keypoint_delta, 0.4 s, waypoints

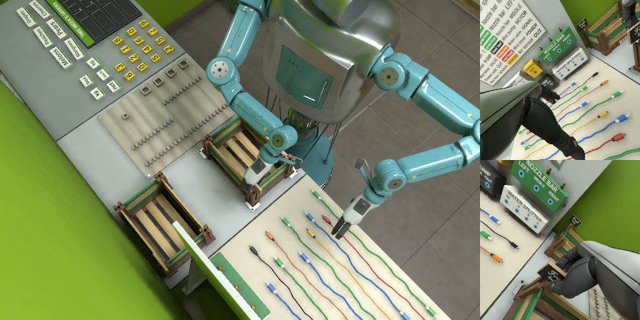R 52 1305 449, -3 100 -2, -80 -4 -60, 17, tips 15 31 125, 24 63 125, 6 63 125. L 334 1257 321, 0 100 0, 63 0 77, 96, tips 15 12 123, 21 -106 124, 4 -106 125. Base. Camera 1476, 0 92 38, 100 0 0

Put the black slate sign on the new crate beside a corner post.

R509456507525501520473498480t500481500i500519500m500519500
